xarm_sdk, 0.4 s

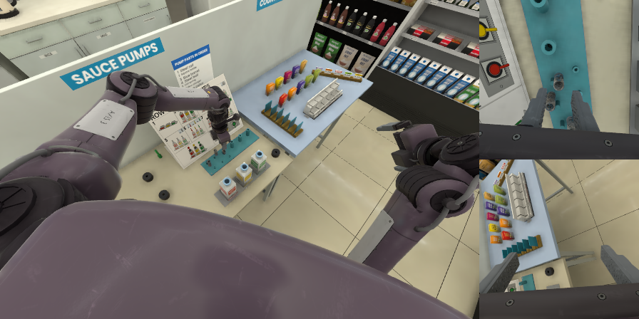R 494 -289 1191, 64 0 -77, -58 -65 -49, 110. L 564 255 874, 0 0 -100, -70 -71 0, 32. Base. Camera 121 21 1581, 47 15 -87, 31 -95 0
right.set_servo_cartesian([494.4, -289.2, 1191.5, -147.5, -24.8, -56.5])
right.set_gripper_position(850)
left.set_servo_cartesian([563.8, 255.0, 874.0, 179.9, 0.0, -44.6])
left.set_gripper_position(250)
base.move(0.0, 0.0, 0.0)

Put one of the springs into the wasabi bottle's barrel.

right.set_servo_cartesian([493.9, -289.4, 1191.6, -147.5, -24.8, -56.5])
left.set_servo_cartesian([564.3, 254.9, 865.0, 179.8, 0.0, -42.6])
